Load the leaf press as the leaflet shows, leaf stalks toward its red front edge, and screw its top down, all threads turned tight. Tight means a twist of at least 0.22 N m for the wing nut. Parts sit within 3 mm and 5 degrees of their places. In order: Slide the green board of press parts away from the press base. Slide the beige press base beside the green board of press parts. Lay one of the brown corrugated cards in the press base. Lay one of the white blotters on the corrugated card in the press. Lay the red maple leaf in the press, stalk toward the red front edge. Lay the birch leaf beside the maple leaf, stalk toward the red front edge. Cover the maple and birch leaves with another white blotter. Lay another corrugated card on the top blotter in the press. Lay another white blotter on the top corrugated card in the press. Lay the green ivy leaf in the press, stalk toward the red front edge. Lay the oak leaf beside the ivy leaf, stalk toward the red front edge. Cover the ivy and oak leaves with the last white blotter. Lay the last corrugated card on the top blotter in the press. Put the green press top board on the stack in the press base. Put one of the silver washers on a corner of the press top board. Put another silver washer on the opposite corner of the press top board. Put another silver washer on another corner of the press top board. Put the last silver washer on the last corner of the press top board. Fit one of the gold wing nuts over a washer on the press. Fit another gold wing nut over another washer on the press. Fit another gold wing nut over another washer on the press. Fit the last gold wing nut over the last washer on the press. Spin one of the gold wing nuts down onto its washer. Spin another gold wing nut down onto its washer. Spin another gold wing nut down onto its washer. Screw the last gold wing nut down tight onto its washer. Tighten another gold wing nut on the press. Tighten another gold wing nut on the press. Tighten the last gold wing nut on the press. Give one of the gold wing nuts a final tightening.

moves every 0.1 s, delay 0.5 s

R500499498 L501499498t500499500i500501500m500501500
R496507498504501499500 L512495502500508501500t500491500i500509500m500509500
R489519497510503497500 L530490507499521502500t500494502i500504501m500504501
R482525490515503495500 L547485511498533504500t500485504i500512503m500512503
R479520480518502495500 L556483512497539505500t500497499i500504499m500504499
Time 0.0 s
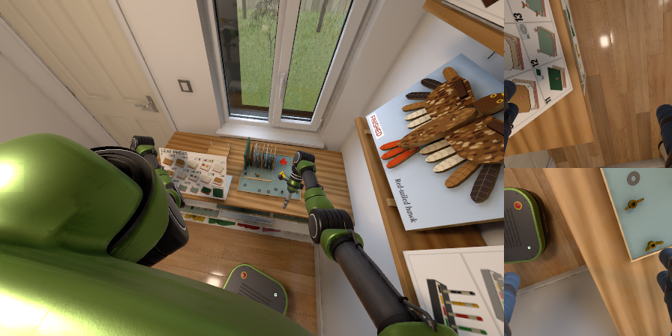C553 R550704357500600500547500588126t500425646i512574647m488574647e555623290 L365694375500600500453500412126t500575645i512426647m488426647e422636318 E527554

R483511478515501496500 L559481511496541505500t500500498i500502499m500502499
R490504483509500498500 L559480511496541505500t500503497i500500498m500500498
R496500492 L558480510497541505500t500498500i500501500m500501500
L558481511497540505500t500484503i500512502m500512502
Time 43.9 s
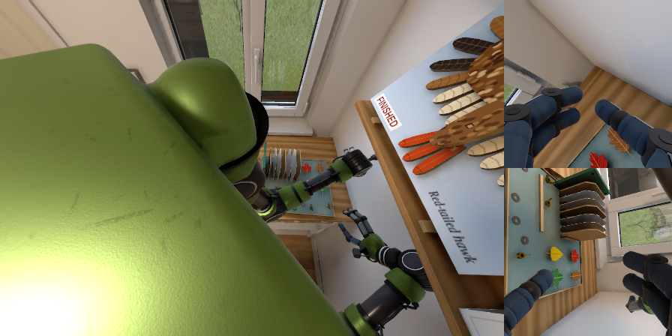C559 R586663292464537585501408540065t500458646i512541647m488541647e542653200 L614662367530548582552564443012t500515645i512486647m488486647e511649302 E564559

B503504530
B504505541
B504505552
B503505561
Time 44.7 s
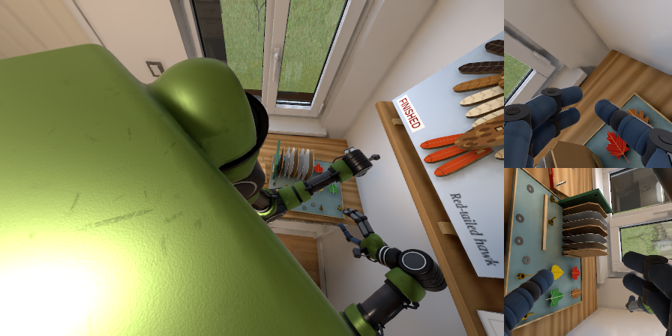C558 R587663292464537586500408540065t500458646i512541647m488541647e542653200 L615661368530548582552564444012t500515645i512486647m488486647e511649302 E564559

B505508584
B504509583
B504508581
B504508577
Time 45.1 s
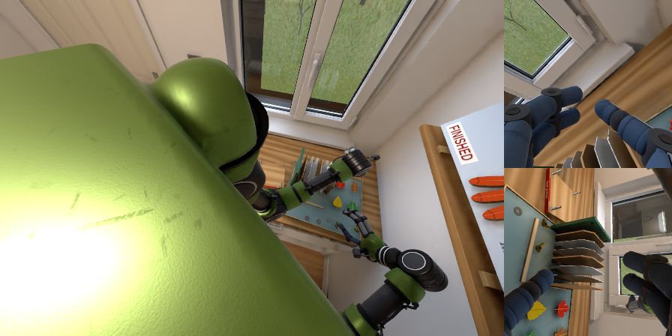C558 R587663293464537586500408540065t500458646i512541647m488541647e543653202 L615661369530548582552565444012t500515645i512486647m488486647e512649303 E564559

B504507572
B504506565
B504505556
B503504546
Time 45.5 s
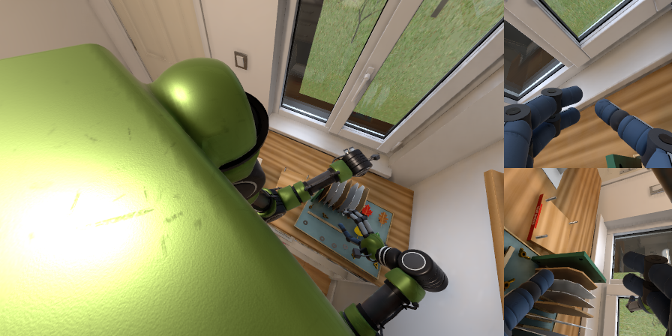C558 R587663293464537586500408540065t500458646i512541647m488541647e542653201 L615661368530548582552564444012t500515645i512486647m488486647e512649302 E564559

B502504536
B501503524
B501501512
hold
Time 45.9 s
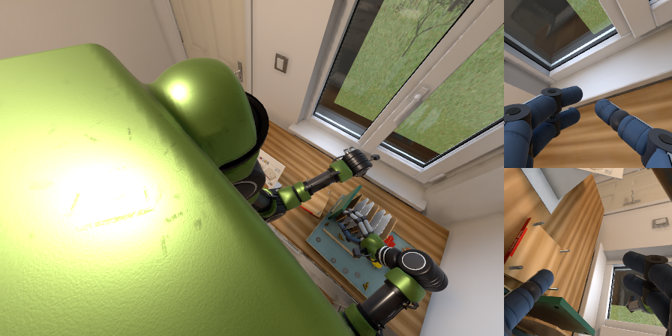C558 R587663293464537586500408540065t500458646i512541647m488541647e542653199 L615661368530548582552564443012t500515645i512486647m488486647e513649301 E564559

hold
hold
hold
hold
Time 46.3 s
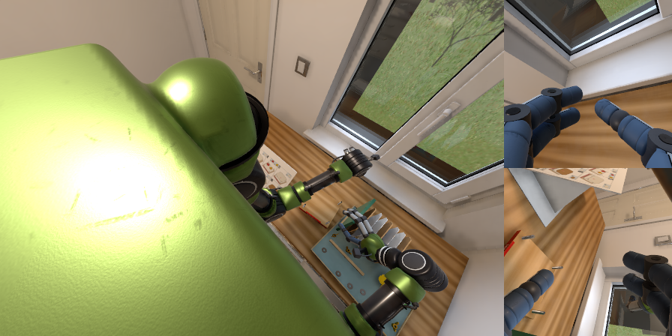C558 R587663292464537586500408540065t500458646i512541647m488541647e543653200 L615661368530548582552564443012t500515645i512486647m488486647e513649302 E564559

hold
R499502500 L499502500
R499508499e501508501 L499507499e501508500
R499516499e501517501 L499516499e501516500
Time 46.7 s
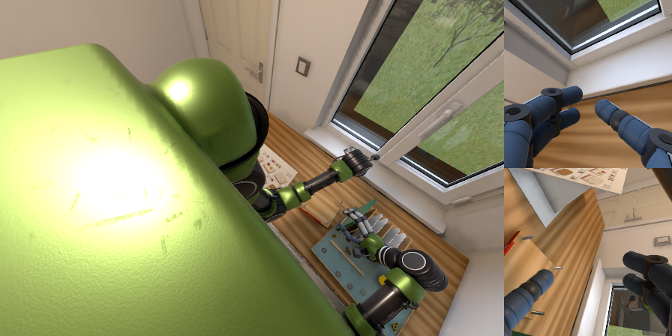C558 R587663293464537586500408540065t500458646i512541647m488541647e542653201 L615661368530548582552565444012t500515645i512486647m488486647e512649303 E564559

R499524499e501525500 L499524499e501524500
R499531499e500527500 L499531499e500527500
R499532500e500527500 L499532500e500527500
R499530499e500527500 L499530499e500527500
